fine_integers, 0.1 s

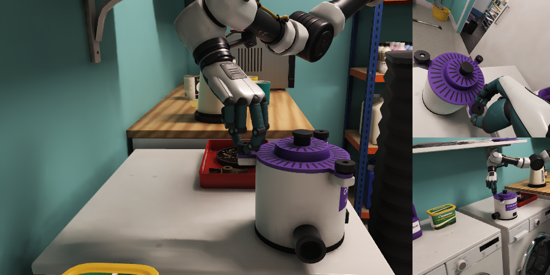R 560 -422 170, 0 1 -100, 56 83 1, 23, tips 16 26 125, 24 64 126, 6 64 126, -10 40 66, -21 39 59. Base. Camera 1133 -267 354, -89 -35 -28, -36 93 -3
55965,-42201,17006,-9193,-30040,-120,2279,1647,2628,12536,2429,6392,12632,594,6422,12562,-952,4021,6568,-2128,3908,5940,0,0,0

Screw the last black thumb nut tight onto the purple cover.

55948,-42212,17006,-8890,-30152,-22,818,1543,2767,12486,2408,6358,12503,594,5822,12562,-957,4015,6551,-2081,3904,5942,1,0,-3
